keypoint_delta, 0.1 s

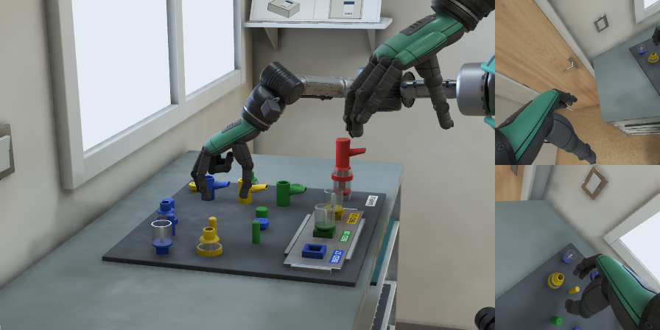R -47 435 1329, 0 100 0, -100 0 4, 50, tips 15 14 125, 24 79 126, 6 79 126, -10 40 66, -21 39 60. L 184 216 926, 1 100 0, 99 -1 11, 96, tips 15 12 123, 21 -106 124, 4 -106 125, -13 -107 122, -28 -104 102. Base. Camera 553, 0 28 96, 100 2 0

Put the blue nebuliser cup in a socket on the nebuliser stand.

R440511489504501490498501513t500500500i500500500r500500500l500500500 L499500499501501501501501501 B500500500
